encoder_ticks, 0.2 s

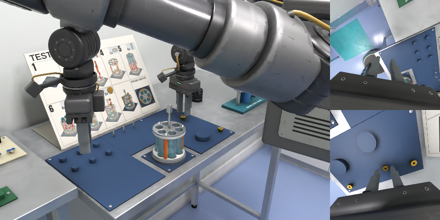R joints 105 17 -127 104 -55 6 -77, 503 -163 24, 0 0 -100, 95 -31 0, 30. L joints 123 46 -125 121 -70 14 23, 451 331 145, 0 0 -100, 67 -74 0, 29. Torso joints 776. Base. Camera -13 726 492, 51 -76 -42, -83 -56 1
3240,2242,604,3234,1417,2120,1169,30,3447,2569,624,3427,1254,2207,2308,29,776,0,0,2048

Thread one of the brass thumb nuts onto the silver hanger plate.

3224,2240,599,3223,1423,2110,1162,30,3447,2569,624,3427,1254,2207,2307,29,776,0,0,2048
